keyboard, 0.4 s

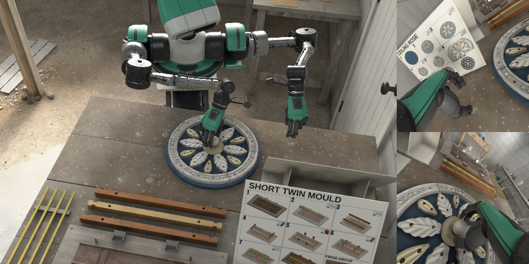R 75 1240 1108, 0 100 0, -55 0 -84, 48, tips 15 15 124, 24 78 125, 6 79 125, -10 40 66, -21 40 59. L 366 1197 1130, -1 100 0, -5 -1 100, 49, tips 15 -14 125, 24 -79 125, 6 -79 125, -10 -40 66, -21 -40 59. Base. Camera 1309, 1 73 68, 100 -1 0

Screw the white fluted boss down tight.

R> d1 q45
